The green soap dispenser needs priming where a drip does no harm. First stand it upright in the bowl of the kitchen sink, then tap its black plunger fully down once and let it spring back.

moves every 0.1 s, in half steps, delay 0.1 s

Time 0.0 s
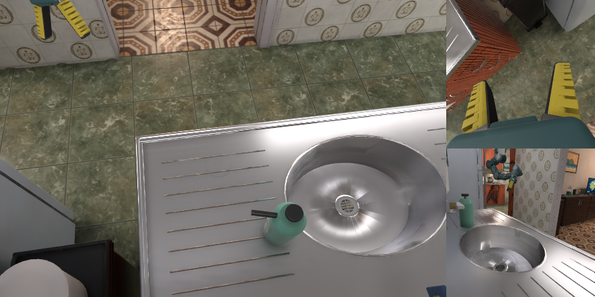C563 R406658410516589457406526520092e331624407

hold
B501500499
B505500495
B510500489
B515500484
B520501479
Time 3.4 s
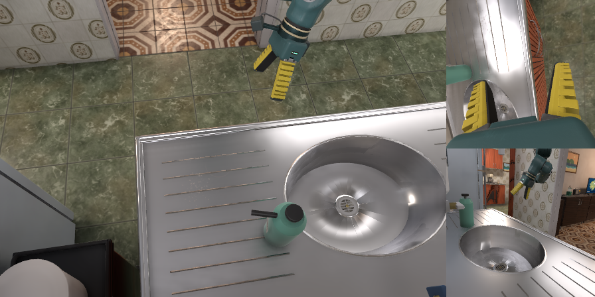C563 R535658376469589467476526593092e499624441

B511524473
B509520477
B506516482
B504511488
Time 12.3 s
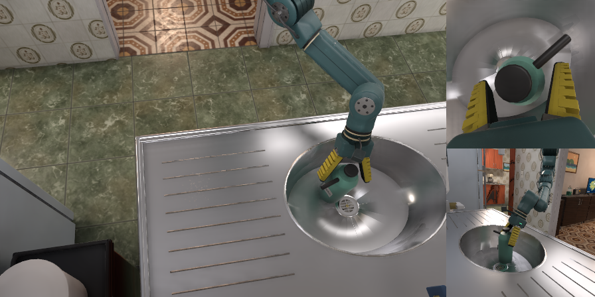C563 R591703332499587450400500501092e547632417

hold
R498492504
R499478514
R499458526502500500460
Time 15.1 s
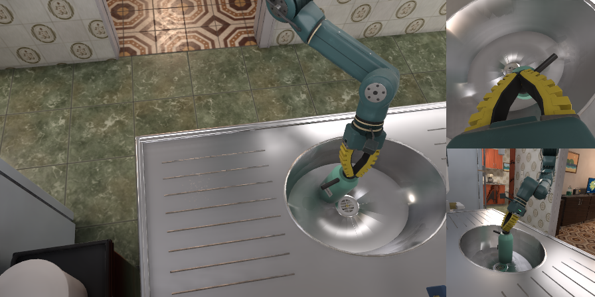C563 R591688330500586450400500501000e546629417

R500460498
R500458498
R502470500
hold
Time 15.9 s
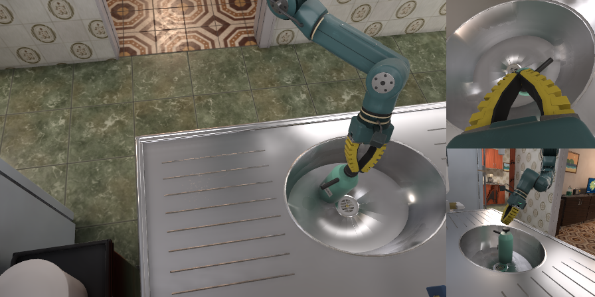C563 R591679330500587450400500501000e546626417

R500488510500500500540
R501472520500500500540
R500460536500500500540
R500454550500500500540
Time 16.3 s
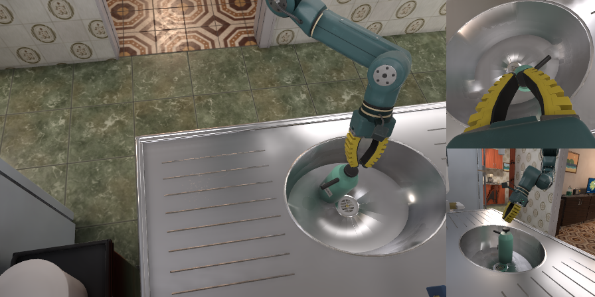C563 R591675333500587450400500501017e545626419

R499456568502500500540
R500460578502502502540e470492540
R500466574500502502540
R503472564500500500528
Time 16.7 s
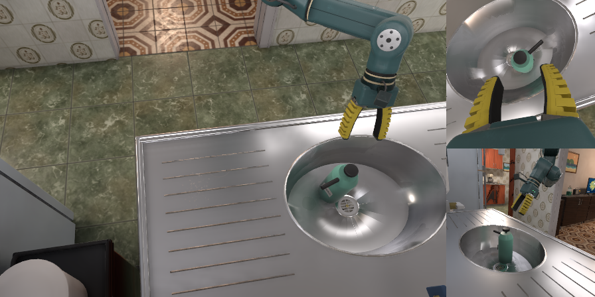C563 R591665348500587450400500501071e539625427

R500482548
R499488530
R501494514
R500498504
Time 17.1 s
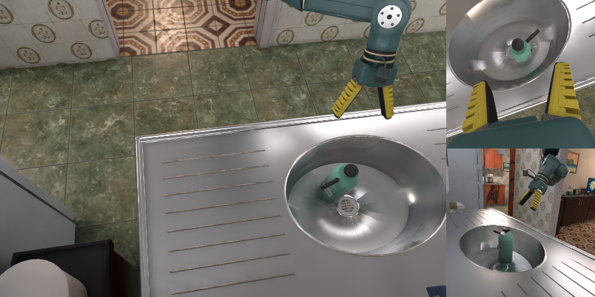C563 R591662357500587450400500501092e535625432

hold
hold
hold
hold
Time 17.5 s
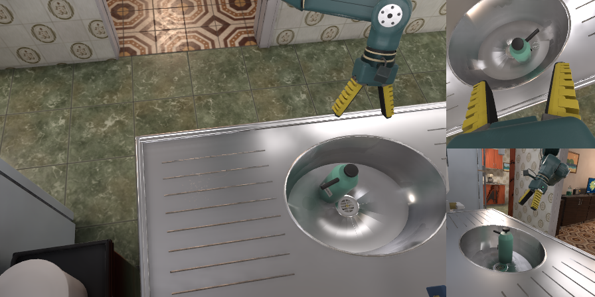C563 R591662357500587450400500501092e535624432

hold
hold
hold
hold
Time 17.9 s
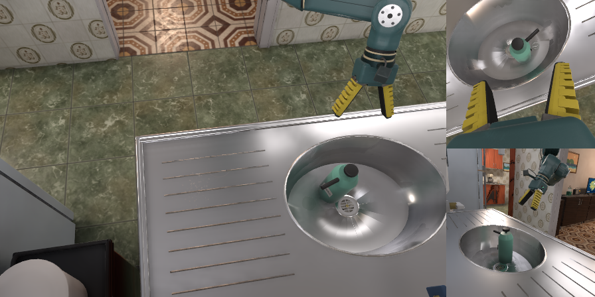C563 R591662357500587450400500501092e535624432

hold
hold
hold
hold
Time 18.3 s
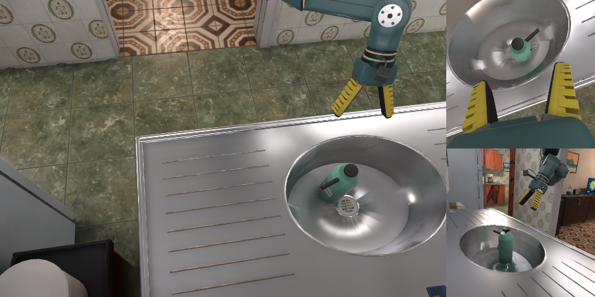C563 R591662357500587450400500501092e535624432

hold
hold
hold
hold
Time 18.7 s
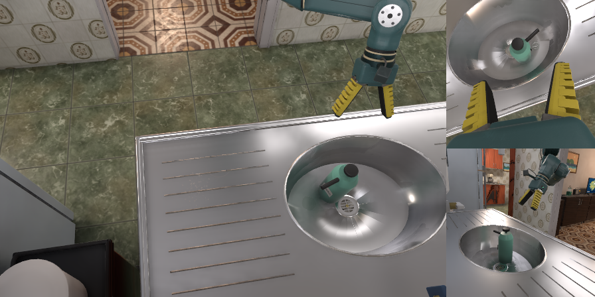C563 R591662357500587450400500501092e535624432

done
